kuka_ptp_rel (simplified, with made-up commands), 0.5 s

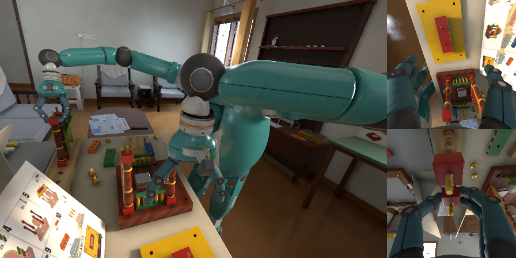R joints 99 74 -93 62 -49 73 22, 585 -372 242, 14 39 -91, -94 34 0, 27, tips 0 -23 145, 12 21 146, -12 21 146. L joints 101 76 -77 104 -76 89 20, 461 261 273, 1 0 -100, 86 -51 1, 126, tips 0 74 145, 12 -73 147, -12 -73 147. Torso joints 471. Base. Camera 673 456 539, -67 -63 -38, -72 69 12

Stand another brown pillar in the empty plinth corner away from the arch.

R: PTP_REL {A1 4.02, A2 0.41, A3 -2.00, A4 -0.43, A5 1.18, A6 3.01, A7 -0.92}
R: GRIP(11.2)
R: SET_thumb({thumb_x 0.0, thumb_y 2.7, thumb_z -1.4})
R: SET_index({index_x 0.0, index_y -3.4, index_z -0.7})
R: SET_middle({middle_x 0.0, middle_y -2.5, middle_z -1.1})
L: PTP_REL {A1 -0.14, A2 -0.10, A3 -0.08, A4 -0.08, A5 -0.03, A6 -0.08, A7 -0.04}
